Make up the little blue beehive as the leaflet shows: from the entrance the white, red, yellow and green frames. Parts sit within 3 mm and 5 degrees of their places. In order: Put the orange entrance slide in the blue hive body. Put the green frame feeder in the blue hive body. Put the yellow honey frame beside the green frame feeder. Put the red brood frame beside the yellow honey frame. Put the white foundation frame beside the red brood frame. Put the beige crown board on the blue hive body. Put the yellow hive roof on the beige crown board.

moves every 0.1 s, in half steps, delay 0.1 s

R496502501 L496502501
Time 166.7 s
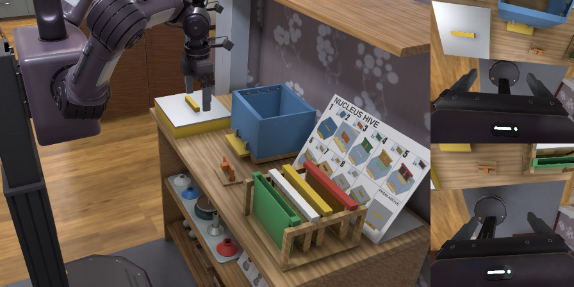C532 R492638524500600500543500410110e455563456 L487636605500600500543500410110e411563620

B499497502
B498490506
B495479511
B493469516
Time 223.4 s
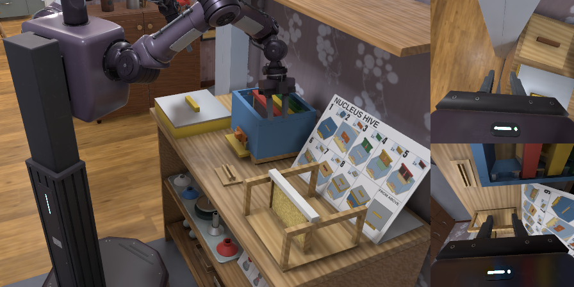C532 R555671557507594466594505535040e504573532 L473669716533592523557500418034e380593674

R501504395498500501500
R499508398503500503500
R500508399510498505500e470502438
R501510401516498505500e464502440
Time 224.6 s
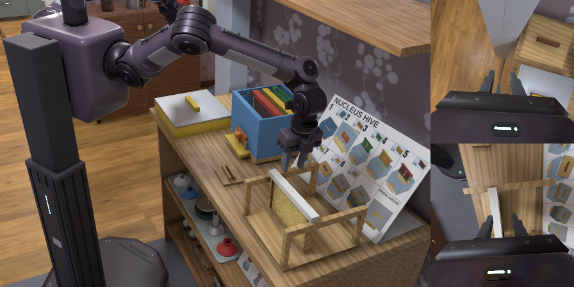C532 R558676497491599513592503539040e490580497 L473669716533592523557500418034e380594674

R500504446532500509500
R500504452528500508500
R499504465521500506500
R497500476514500504500
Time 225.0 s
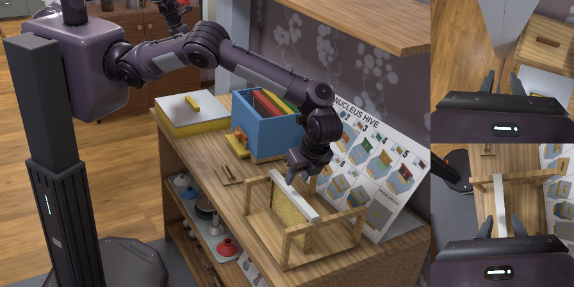C532 R559677485484592535592501539040e497588498 L473669716533592523557500418034e380594674

R496500489507500502500
R497500497
hold
hold
R496518499
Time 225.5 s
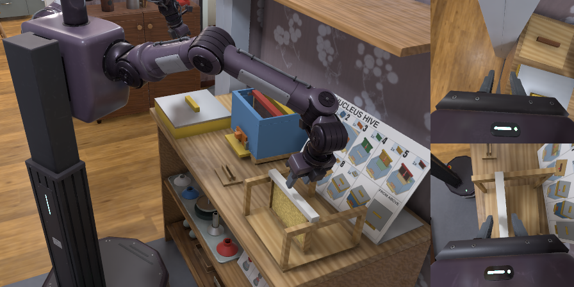C532 R559677483483590540592500539040e500592499 L473669716533592523557500418034e380594674

R496534499
R496544499
R496544501
R496540501
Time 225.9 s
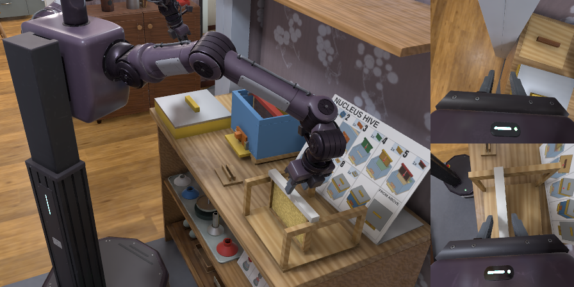C532 R559683483483590540592500539040e501595497 L473669716533592523557500418034e380594674

R496530499
R497518499
hold
hold
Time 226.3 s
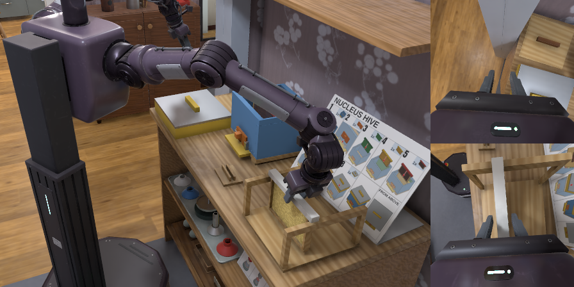C532 R559690483483590540592500539040e502600496 L473669716533592523557500418034e380594674

R496500499499498498460
hold
R496500501500500500500
hold
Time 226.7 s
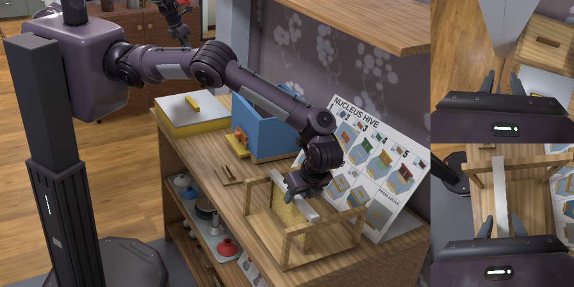C532 R559690483483590539592500540040e502599496 L473669716533592523557500418034e380594674

hold
hold
hold
hold
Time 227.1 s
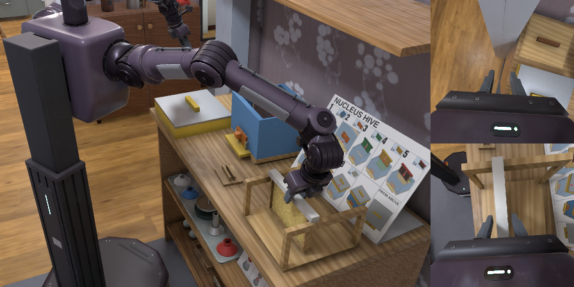C532 R559690483483590539592500540033e502599496 L473669716533592523557500418034e380594674

hold
hold
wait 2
R496476499
R496450499
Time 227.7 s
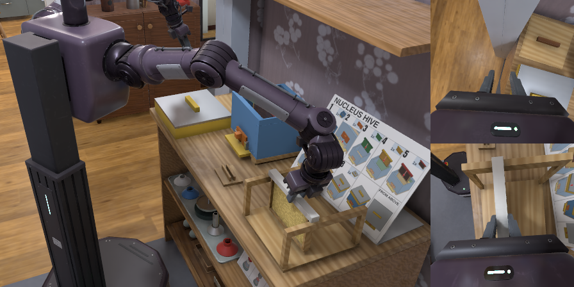C532 R559690483483590539592500540023e501598496 L473669716533592523557500418034e380594674

R496422499
R496402499502500499500
R496394499
R496394499
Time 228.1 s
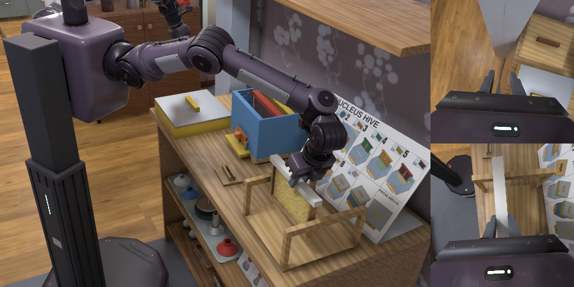C532 R559674483483590540592500540023e499590499 L473669716533592523557500418034e380594674

R497394499
R497396503
R490412528502502499500
R484432557
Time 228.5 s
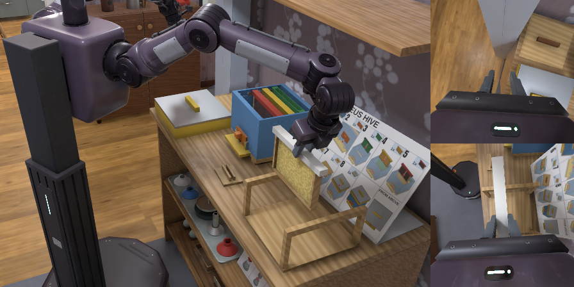C532 R559650483483590540592500540023e498579506 L473669716533592523557500418034e380594674

R479460582503500495500
R476484598505500494500
R473496603505502494500
R473498603503502495500
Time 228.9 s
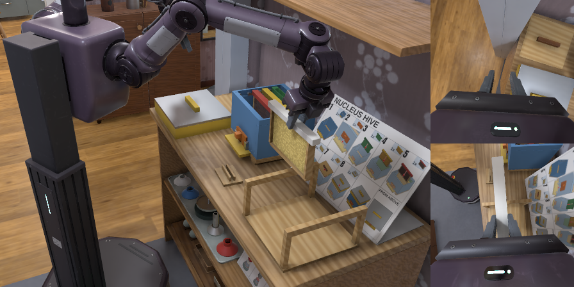C532 R555640500486590541592496539023e487569507 L473670716533592523557500418034e380594674

R473496603503502495500
R473496603505502494500
R474496605504500492500
R474498605502500493500
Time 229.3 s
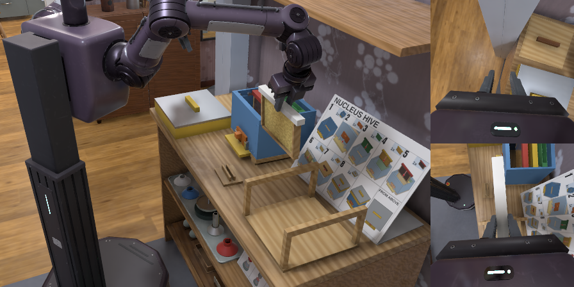C532 R549640526492590543592491537023e474573492 L473669716533592523557500418034e380594674

R473498603505502494500
R473498603505502494500
R473498603505500494500
R472498605505500494500
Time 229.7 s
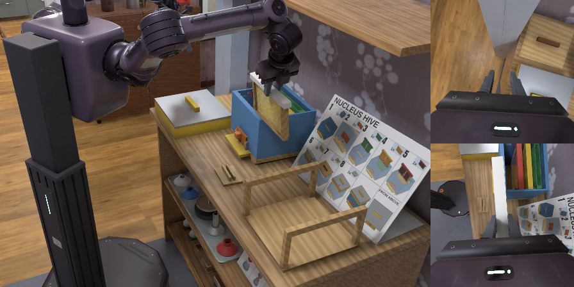C532 R545639547496589545592486536023e474580487 L473669716533592523557500418034e380594674

R474498605502502493500
R474500605502502493500
R474506605505500494500
R475510602505500494500
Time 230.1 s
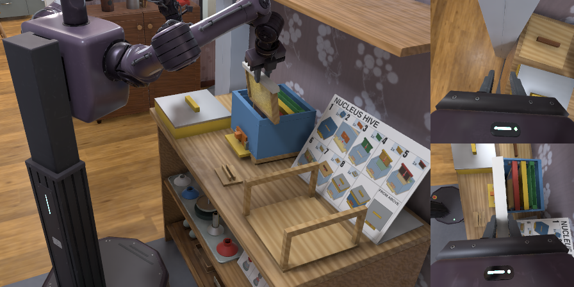C532 R540639570501589546592481535023e482586486 L473669716533592523557500418034e380594674

R477512595505500494500
R478514584503502495500
R484514564503502495500
R488510543
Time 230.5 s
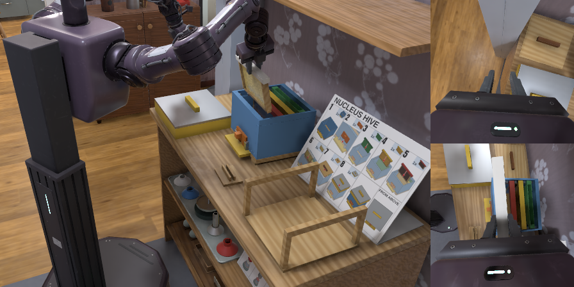C532 R535642593505588548591477533023e495591494 L473669716533592523557500418034e380593674

R492504521
hold
hold
hold
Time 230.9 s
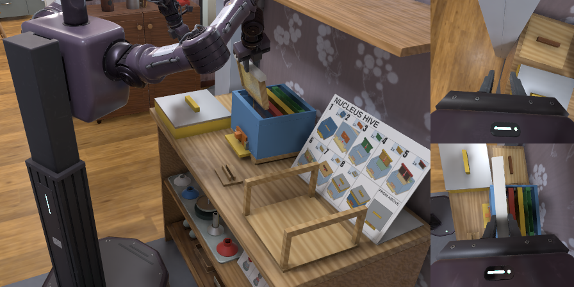C532 R534643598506587548591476533023e497591496 L473669716533592523557500418034e380593674

hold
R495502497
hold
hold
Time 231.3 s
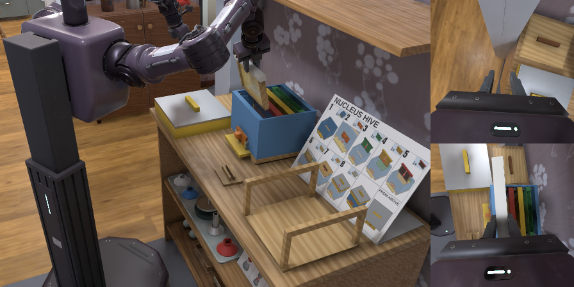C532 R534643598506587549591476533023e497591495 L473669716533592523557500418034e380593674

hold
R500520500e504498507
R507544502499498503500
R516560505497498509500
R524566509495500512500
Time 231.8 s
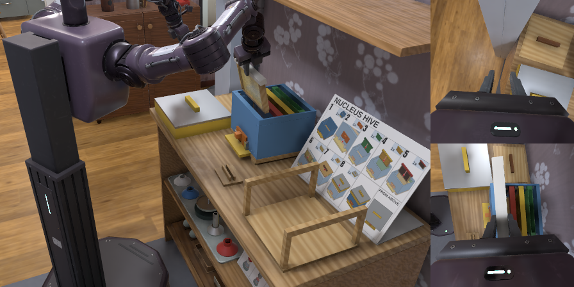C532 R536649598503588548591478534023e500592498 L473669716533592523557500418034e380594674

R523570507495502512500
R518572505495500512500
R511572503496500514500
R507568502495500516500
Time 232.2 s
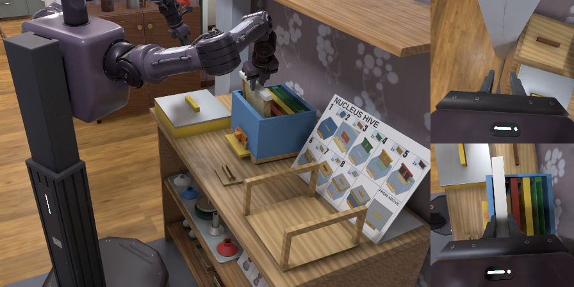C532 R541663600495589545593487535023e505595503 L473670716533592523557500418034e380594674

R505554503496500514500
R503538501495500512500
R497516499
R497504497
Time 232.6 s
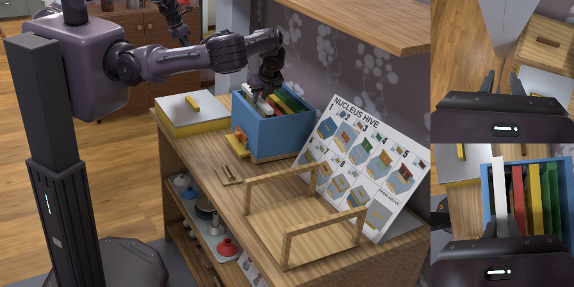C532 R543676601484590540594501535023e510597510 L473669716533592523557500418034e380593674

hold
hold
hold
hold
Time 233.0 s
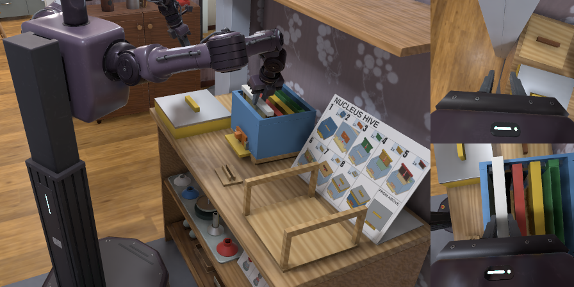C532 R543676601485590541594500535023e510597510 L473669716533592523557500418034e380593674

R496506499498502501500
R496514501
R496520499
R497522497
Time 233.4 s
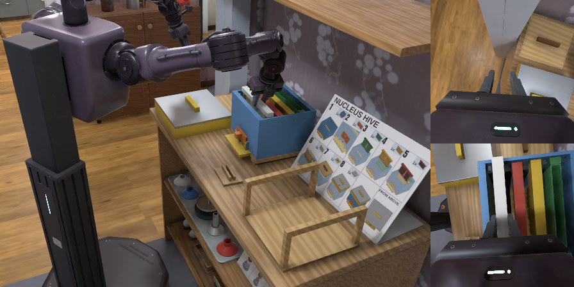C532 R543678601484590540594501534023e511597511 L473669716533592523557500418034e380593674

R497522497
R497520499499500498510
R496510499499500498506
hold
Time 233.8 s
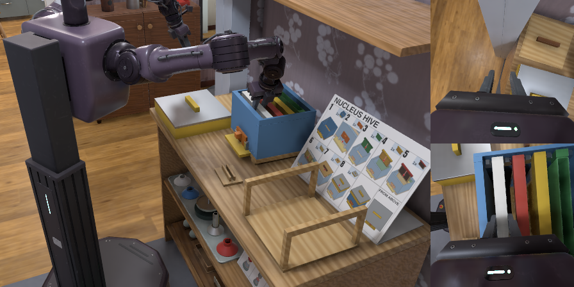C532 R543683601485590540594500534030e512598512 L473669716533592523557500418034e380593674

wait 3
R497500497
hold
hold
R497480497
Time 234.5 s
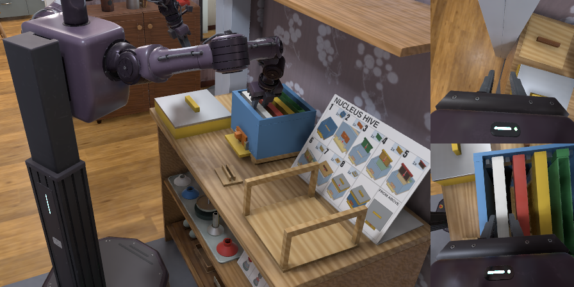C532 R543683601485590540594500534029e512598512 L473669716533592523557500418034e380593674

R495458497
R487440493500506500500
R479432488500514500513
R470440484500522500500e478496463
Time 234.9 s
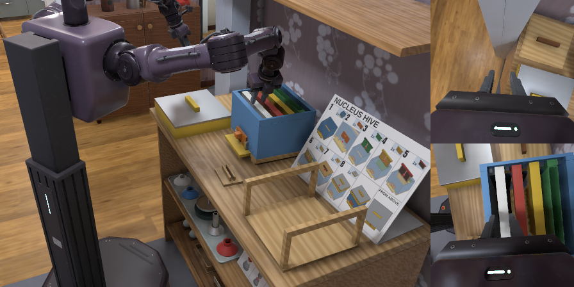C532 R541671600487590541596500530029e509597507 L473669716533592523557500418034e380593674

R461456481500530500500e474502458
R455464478500534500500e469500455
R455464478502534499500
R458466480500530500500
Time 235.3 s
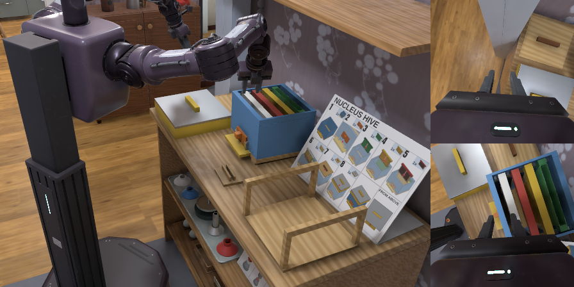C532 R534663596496590543600500508042e504598499 L473669716533592523557500418034e380593674

R462470480500526500500
R472480486500520500500
R480486490500514500500
R487494493500508500500
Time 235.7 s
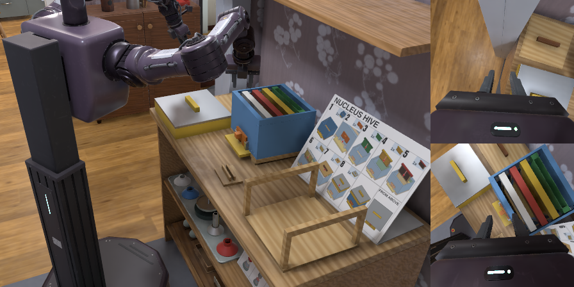C532 R526656593505590543599500488042e496595492 L473669716533592523557500418034e380593674

hold
hold
hold
B500501503
B501504513
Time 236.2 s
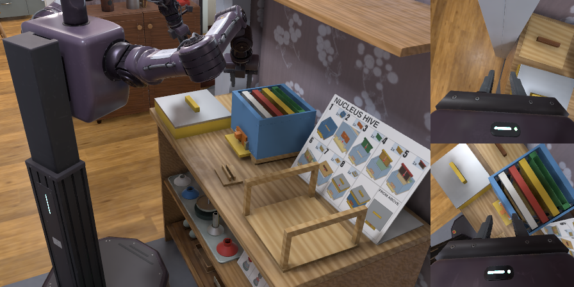C532 R526656593506590543599500487042e495595492 L473669716533592523557500418034e380593674

B502509528
B503515542
B504519553
B504521561
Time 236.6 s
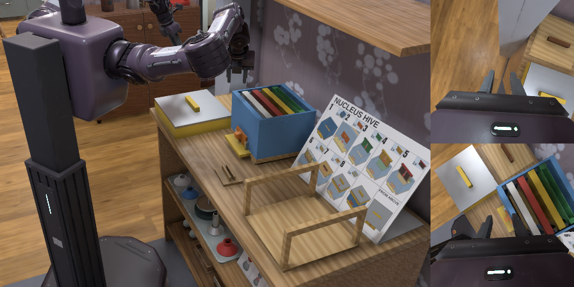C532 R521656605502590544600500495042e498595503 L459669724531592526563500423034e369594676

B504523567
B504525570
B504525570
B504523568
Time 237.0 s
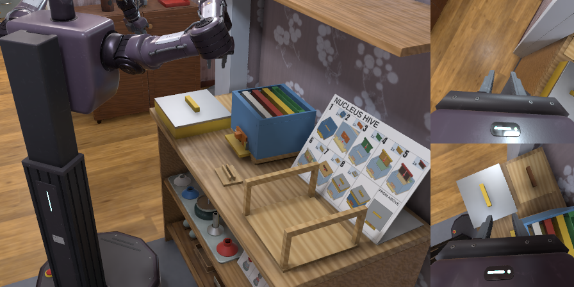C532 R498656642492590543598500518042e499595541 L410669744524592532579500439034e331593675

B503521562
B503518553
B503514541
B502509529
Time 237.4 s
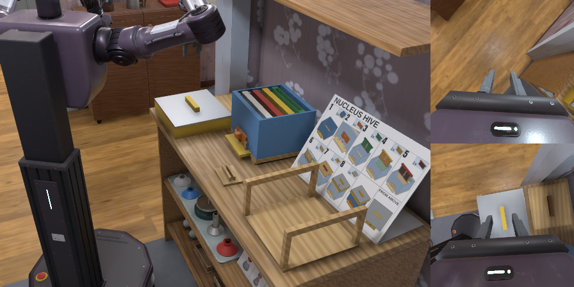C532 R477656665485590541594500534042e496595560 L374670750519592535588500453034e311593670

B501505514
hold
R503502497
hold
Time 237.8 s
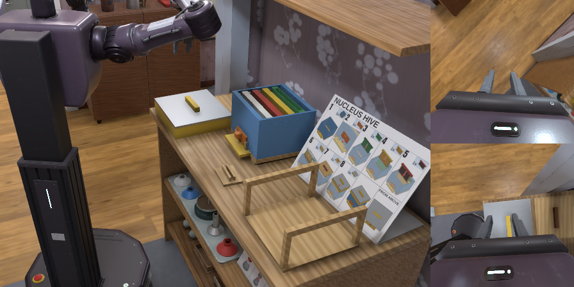C532 R470656671483590540592500539042e494595568 L362669751517592536591500458034e303593667

hold
hold
hold
hold
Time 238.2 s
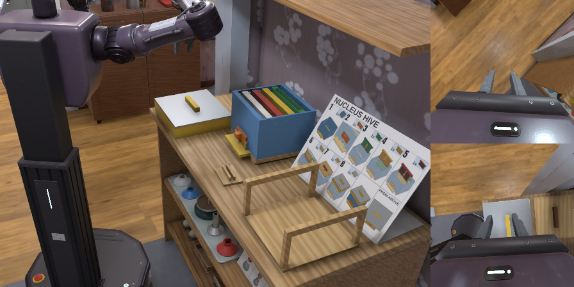C532 R470656671483590540592500539042e495595568 L362669751517592536591500458034e303593668

hold
R499502496 L499502496
R497508497e502510506 L497508497e504510501
R497522497e502522508 L497522499e504522501
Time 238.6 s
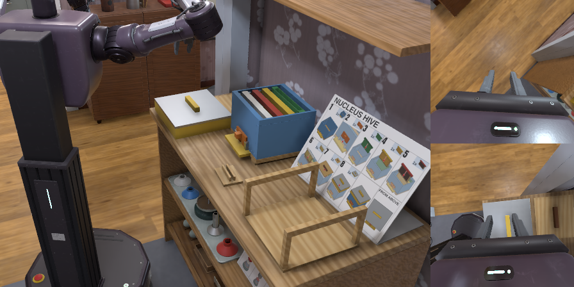C532 R470656671483590540592500539042e494595568 L363670750517592536591500458034e303594668

R497534497e502534508 L497536499e507534502
R497544499e502540506 L497546499e505542503
R499552498e502544506 L497550497e503548503
R499550496e504544505 L497548497e505546503
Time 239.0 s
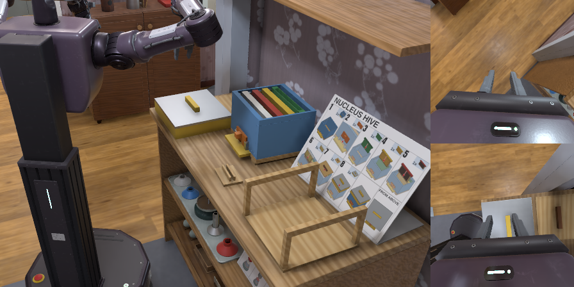C532 R470665671483590540592500539042e495604568 L362678751517592536591500458034e303603668

R497542497e504542505 L497542497e505542503
R497536497e502540506 L499536498e506538500
R499540496e502542506 L497540499e506540500
R499542496e502542506 L497542499e504542501
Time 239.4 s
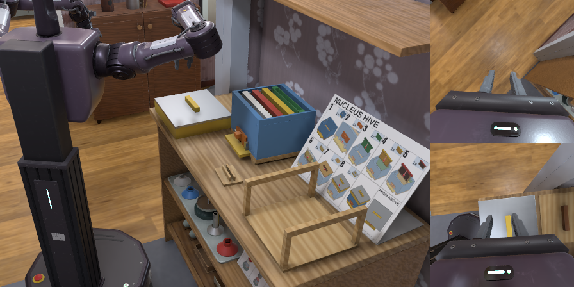C532 R470673671483590540592500539042e495610568 L362687751517592536591500458034e303610668

R497540499e502542506 L497540497e504542501
R497542499e502544506 L497542497e504544501
R499544496e502544506 L497544499e505544503
R499540496e502542506 L499540498e507540502
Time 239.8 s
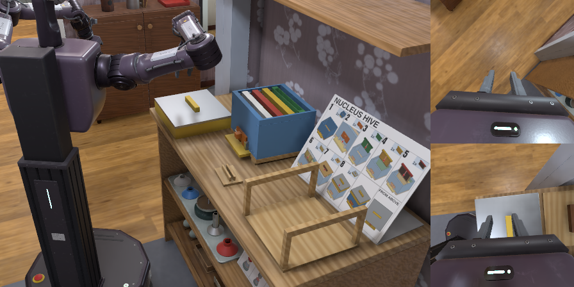C532 R470684671483590540592500539042e495622568 L362697750517592536591500458034e303622668

R497536497e502540506 L499536498e506538500
R497528497e502538506 L497528497e506536498
R497516497e502526506 L497516497e506522498
hold
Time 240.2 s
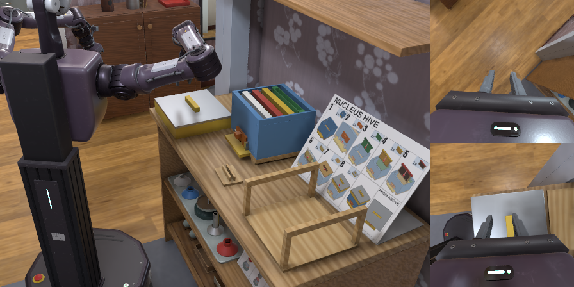C532 R470690671483590540592500539042e495629568 L362704751517592536591500458034e303628668

hold
hold
hold
hold
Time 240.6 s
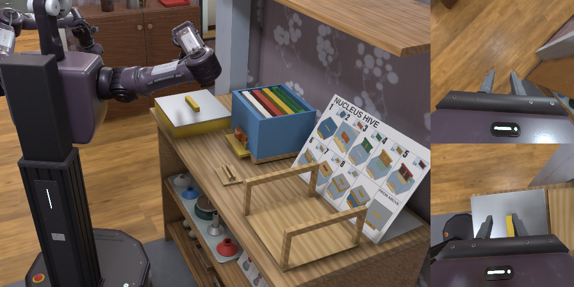C532 R470691671483590540592500539042e495630568 L362704750517592536591500458034e303628667

R520508502
R543514510
R565518520
R583524524
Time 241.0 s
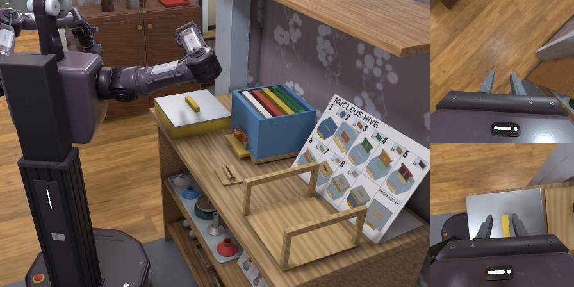C532 R475692672483590540592500539042e495630569 L362704750517592536591500458034e303628668

R592526526
R592526526
R592526526
R592526528e512512551
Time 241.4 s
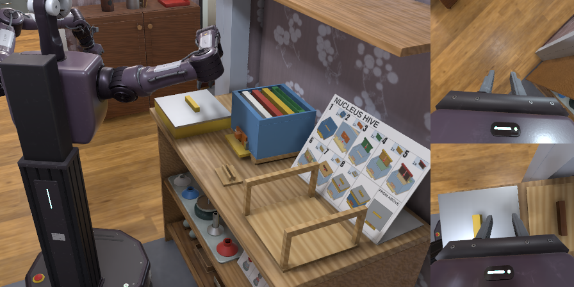C532 R495697678483590540592500539042e497632575 L362704751517592536591500458034e303628668

R590524526
R585524524
R583524524e492474563
R586522526e487466573
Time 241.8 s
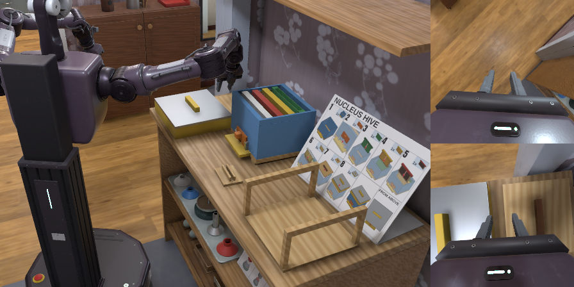C532 R516703685483590540592500539042e499634586 L362704751517592536591500458034e303628668

R584520526
R579520524
R563516520
R542510514
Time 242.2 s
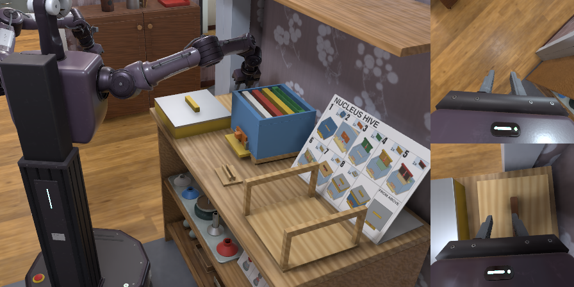C532 R535708690483590540592500539042e497630602 L362704751517592536591500458034e303628668

R521506506
hold
R497498499
hold
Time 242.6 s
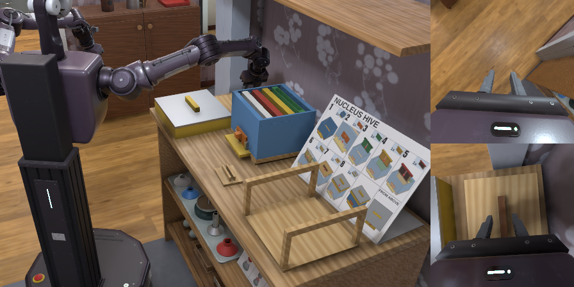C532 R541710693483590540592500539042e496632608 L362704751517592536591500458034e303628667

R497500499
hold
R497504497
R497518497
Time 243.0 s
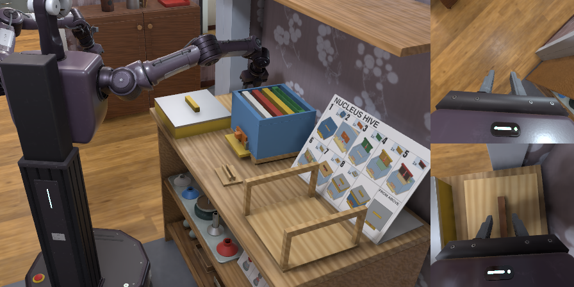C532 R541710693483590540592500539042e496632608 L362704751517592536591500458034e303628668

R497534497
R497542497
R497542499
R497536499
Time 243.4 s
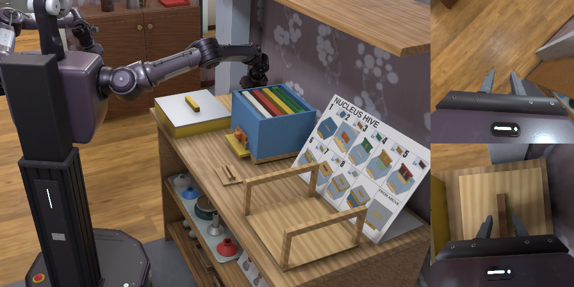C532 R541718693483590540592500539042e497635609 L362704751517592536591500458034e303628668

R497526497
hold
R497502497
hold
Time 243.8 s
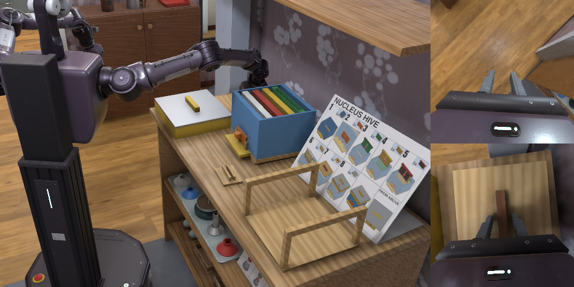C532 R541722693483590540592500539042e497637609 L362704750517592536591500458034e303628668

R497500499500500500460
R497500499500500500460
R497498499500500500460
R497498497
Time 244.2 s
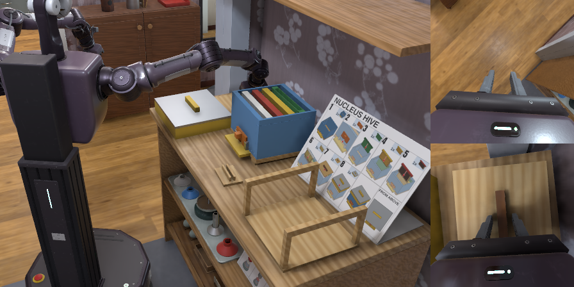C532 R541722693483590540592500539040e497637610 L362704751517592536591500458034e303628668

R497500497500500500460
R499500496
hold
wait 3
R497478497
